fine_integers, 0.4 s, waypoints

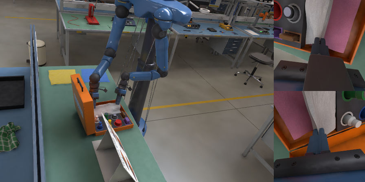R 535 131 887, 16 29 -94, 25 91 32, 2. L 342 184 886, 38 22 -90, -25 -91 -33, 2. Base. Camera 1310 1183 1978, -63 -54 -56, -73 66 18
53526,13149,88662,4117,29597,4743,246,34234,18367,88566,-27770,4520,-5044,243,0,0,0

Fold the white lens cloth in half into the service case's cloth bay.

52797,10681,86428,4144,29398,5707,0,33626,15908,86325,-27162,4538,-5105,95,-1,-11,-2
